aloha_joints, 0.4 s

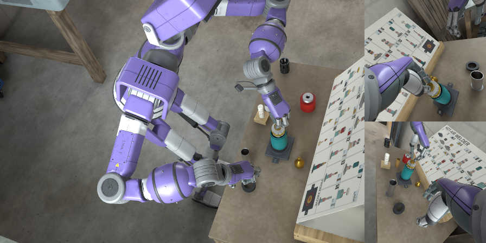R joints 4 69 19 127 82 -62 -19, 382 -293 183, 1 0 -100, 71 71 0, 58, tips 15 10 124, 24 84 126, 6 83 125, -10 40 66. L joints 99 29 -89 122 41 -70 61, 431 -51 179, 2 -2 -100, -79 61 -2, 6, tips 16 -37 124, 24 -57 126, 6 -57 126, -10 -41 66. Torso joints 432. Base. Camera 709 -817 1527, -38 42 -82, 91 35 -23
[1.731, 0.500, -1.558, 2.123, 0.717, -1.230, 1.061, 0.06, 0.016, -0.037, 0.124, 0.024, -0.057, 0.126, 0.006, -0.057, 0.126, -0.010, -0.041, 0.066, 0.070, 1.196, 0.323, 2.211, 1.439, -1.090, -0.335, 0.61, 0.015, 0.010, 0.124, 0.024, 0.084, 0.126, 0.006, 0.083, 0.125, -0.010, 0.040, 0.066, 0.432, 0.000, 0.000, 0.000]

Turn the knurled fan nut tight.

[1.650, 0.339, -1.530, 2.109, 0.545, -1.658, 1.511, 0.06, 0.016, -0.036, 0.124, 0.024, -0.057, 0.126, 0.007, -0.058, 0.126, -0.010, -0.041, 0.066, 0.070, 1.196, 0.323, 2.212, 1.438, -1.090, -0.334, 0.61, 0.015, 0.010, 0.124, 0.024, 0.084, 0.126, 0.006, 0.083, 0.125, -0.010, 0.040, 0.065, 0.432, 0.000, 0.000, 0.000]
